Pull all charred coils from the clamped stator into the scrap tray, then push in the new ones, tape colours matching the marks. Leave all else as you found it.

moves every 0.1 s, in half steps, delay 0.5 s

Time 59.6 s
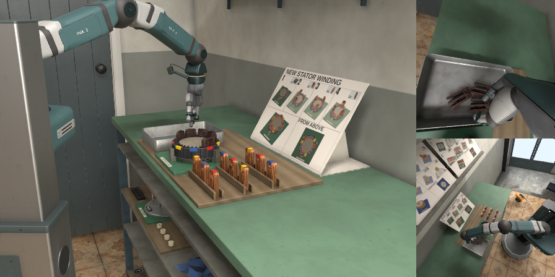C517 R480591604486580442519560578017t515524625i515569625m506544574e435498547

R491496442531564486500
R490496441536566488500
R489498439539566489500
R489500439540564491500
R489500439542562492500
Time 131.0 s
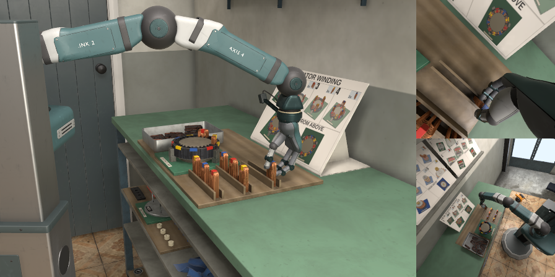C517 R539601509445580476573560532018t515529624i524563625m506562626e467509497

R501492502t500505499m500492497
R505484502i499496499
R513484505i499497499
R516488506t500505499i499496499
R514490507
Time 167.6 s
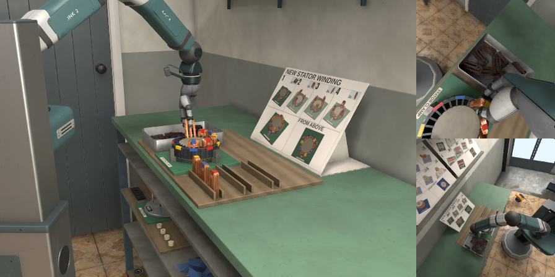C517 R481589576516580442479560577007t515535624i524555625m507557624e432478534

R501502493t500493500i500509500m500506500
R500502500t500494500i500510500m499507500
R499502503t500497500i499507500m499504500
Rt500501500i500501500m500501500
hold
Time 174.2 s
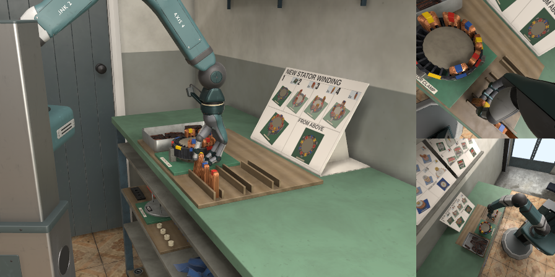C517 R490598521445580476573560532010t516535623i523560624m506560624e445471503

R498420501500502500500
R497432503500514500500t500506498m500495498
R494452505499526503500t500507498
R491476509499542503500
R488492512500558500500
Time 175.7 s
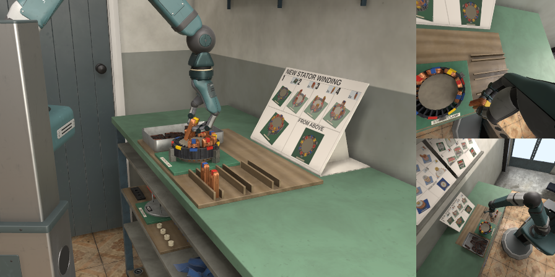C517 R485576529450580533567560456008t515536624i524559625m506558625e429458500

R473500523499582503500
R471502524500582500500
R474500525500582500500
R474498525500580500500
R479500521500568500500
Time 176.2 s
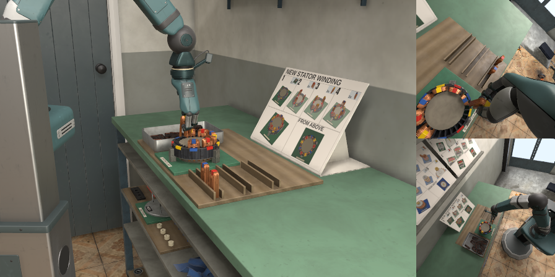C517 R480575536487580559518560422008t515536624i524559625m506558625e421454501

R483504516500552500500
R490514511500534500500
R494524507498518501500
R499518503499508503500
R500506500500502500500
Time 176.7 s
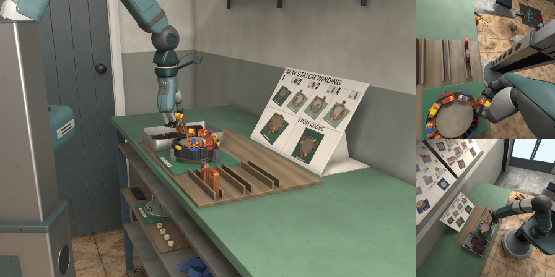C517 R474575542530580552460560431008t515536624i524559625m506558625e415452504

hold
R500500500
hold
hold
hold
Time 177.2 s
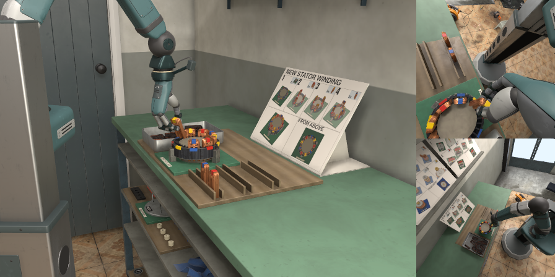C517 R473579544541580543445560442008t515536624i524559625m506558625e416453507

R497512499
R497524499500502500500
R500526500
R500522500
R499520498
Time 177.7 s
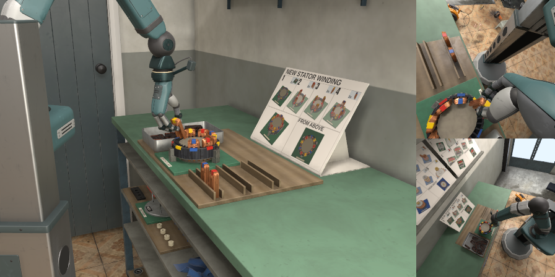C517 R472579544541580544445560442008t515536624i524559625m506558625e417453507

R500518500
R501518502
R501516502
R503510501
R503504501
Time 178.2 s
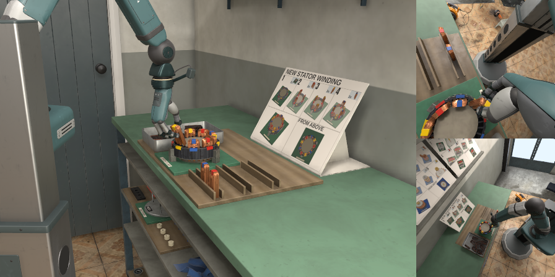C517 R472585544541580543445560442008t515536624i524559625m506558625e420455509

R504504505
R507504506m500497500
R508504507
R509504509t500506499m500498500
R509504509t500502500i500499500m500498499
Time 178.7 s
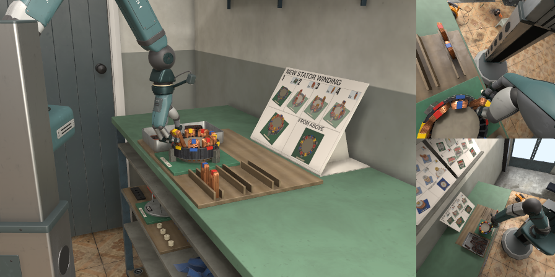C517 R472589544542580543445560442007t515536624i523558624m506557624e422457511

R509504509t500499500i500501500m500500499
R508504507t500497500i500503500m500501499
R505504506t500496500i500504500m499503499
Rt500495499i500507500m499505499
R499502498t501495500i500507501m500505500
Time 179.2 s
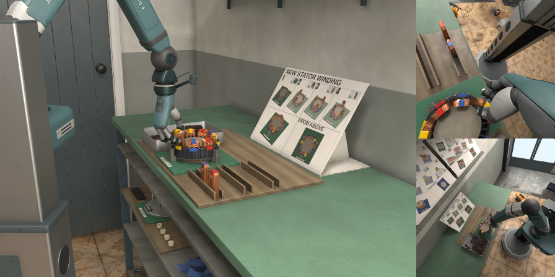C517 R474589545541580543444560442009t514535624i523558624m507559625e423458512

Rt501497500i500504501
Ri500501500
Ri500499500
hold
R497500499
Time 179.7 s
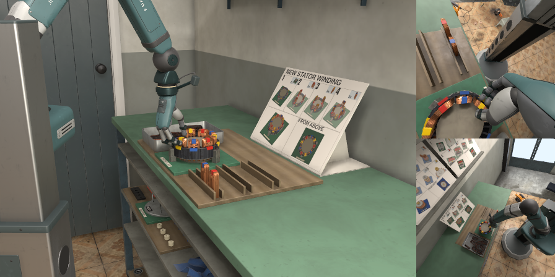C517 R475590546541580543445560442021t514529624i524565625m506565624e424459513

R490498492
R484498485
R488504488
R495512494
R499516498
R500514500
R500508500
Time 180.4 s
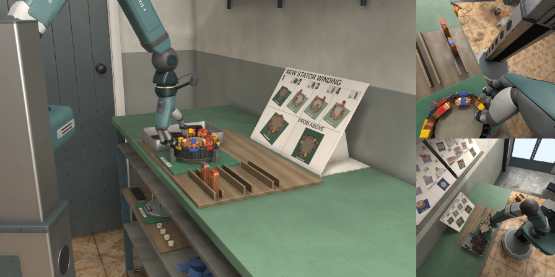C517 R474590545541580543445560442025t515527624i524567625m506567625e424459513

hold
Rt500503500
Rt500504500
R501502502t500505500
R501480502
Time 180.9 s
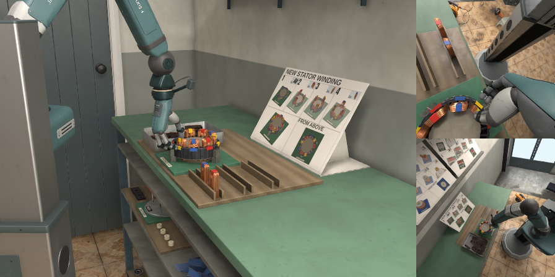C517 R472592544542580544445560442027t515525624i524567625m506567625e424459513

R503458501t500502500i500503500m500502501
R504446494500490500500t500499500
R507448486500476500500t500497500i500502500m500502500
R512468479500462500500
R519488474500450500500t500498500
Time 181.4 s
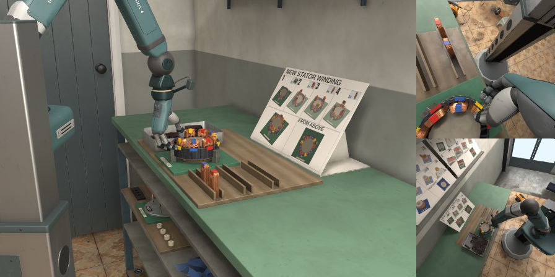C517 R472592543542580544445561442027t515525625i524567625m506567625e424459513

R524498467500438500500
R526498461500428500500
R526500461500424500500
R526500461500424500500
R525500464500424500500
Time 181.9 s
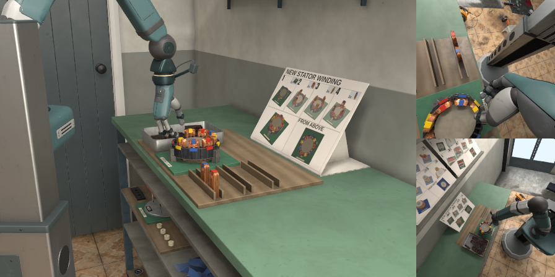C517 R473581541534580550455560434029t515525625i524569625m506569625e418454506

R526500466500424500500
R526500466500424500500
R526500466500424500500
R524500467500424500500
R525500469500424500500
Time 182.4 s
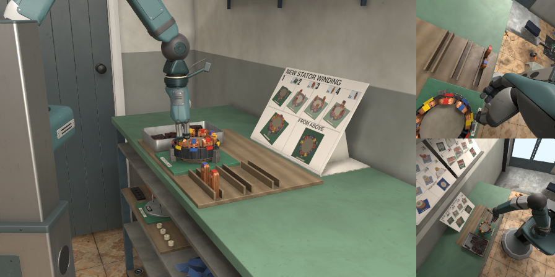C517 R479581532496580560505560420030t515524625i524569625m507569625e423454501

R523500469500424500500
R523500469501424497500
R521500468501424497500
R519500469500424500500
R518500472500426500500
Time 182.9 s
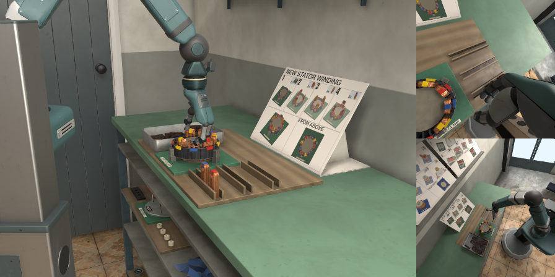C517 R485580522458580543555560443030t515524625i524569625m507569625e429457497

R519502474500432500500
R514510478500444500500
R510520482500456500500
R507530490500472500500
R502536495500488500500
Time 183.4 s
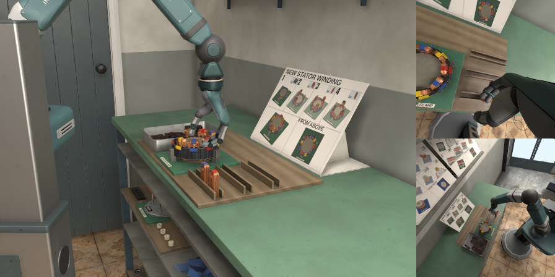C517 R490580512440580505580560494030t515524625i524569625m507569625e435461495

R499526498
hold
R500500500
R500500500
hold
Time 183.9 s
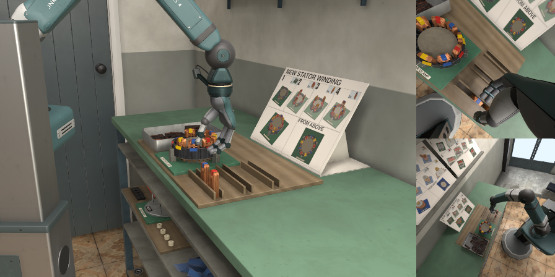C517 R494585506444580477574560531030t515524625i524569625m507569625e440465495

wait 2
R500524500
R500548500
R500554500
R500546500t500506500i500495500m500495500
R498532501
